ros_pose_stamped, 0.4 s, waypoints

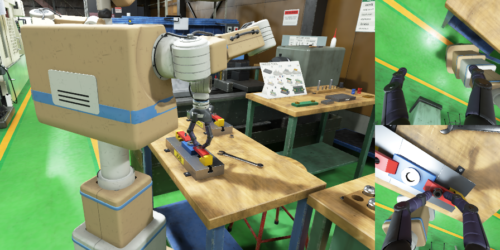R 270 -184 99, 0 0 -100, -13 -99 0, 23, tips 0 -20 146, 0 20 147. L 325 400 220, 0 0 -100, 0 -100 0, 126, tips 0 75 146, 0 -74 147. Base. Camera -553 -601 520, 81 47 -35, 50 -86 1
right_pose: {position: {x: 0.2697, y: -0.1842, z: 0.0989}, orientation: {x: 0.998, y: -0.065, z: 0.001, w: 0.001}}
right_gripper: {position: 0.0233}
right_thumb: {thumb_x: 0.0000, thumb_y: -0.0200, thumb_z: 0.1460}
right_index: {index_x: 0.0000, index_y: 0.0199, index_z: 0.1468}
left_pose: {position: {x: 0.3245, y: 0.3999, z: 0.2203}, orientation: {x: 1.000, y: 0.000, z: -0.001, w: 0.000}}
left_gripper: {position: 0.1261}
left_thumb: {thumb_x: 0.0000, thumb_y: 0.0746, thumb_z: 0.1460}
left_index: {index_x: 0.0000, index_y: -0.0740, index_z: 0.1466}
base: {forward: 0.0000, left: 0.0000, turn_left: 0.000}

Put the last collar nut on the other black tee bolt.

right_pose: {position: {x: 0.2697, y: -0.1839, z: 0.0983}, orientation: {x: 0.916, y: 0.402, z: 0.001, w: 0.002}}
right_gripper: {position: 0.0234}
right_thumb: {thumb_x: 0.0000, thumb_y: -0.0197, thumb_z: 0.1457}
right_index: {index_x: 0.0000, index_y: 0.0194, index_z: 0.1465}
left_pose: {position: {x: 0.3245, y: 0.3997, z: 0.2204}, orientation: {x: 1.000, y: 0.000, z: -0.001, w: 0.000}}
base: {forward: 0.0001, left: 0.0000, turn_left: 0.000}
